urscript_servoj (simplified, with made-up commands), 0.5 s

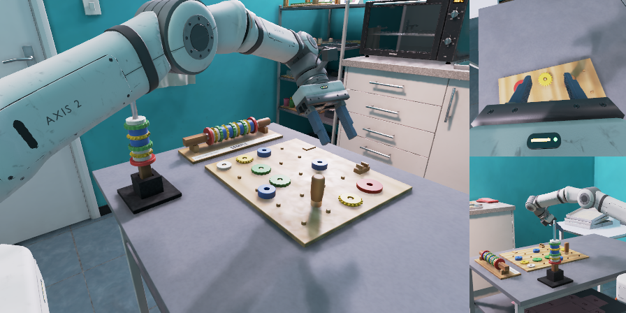R joints -15 65 39 -39 98 -61, 749 42 153, -14 -69 -71, -98 20 0, 61. Torso joints 443. Base. Camera 227 -328 389, 51 75 -42, 81 -58 -4
servoj([-0.2644, 1.1367, 0.6847, -0.6847, 1.7036, -1.0592])
rq_move(114)
set_torso([0.443])
set_base([0.000, 0.000, 0.0000])

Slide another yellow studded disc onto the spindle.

servoj([-0.2129, 1.2520, 0.6842, -0.6812, 1.6083, -0.9927])
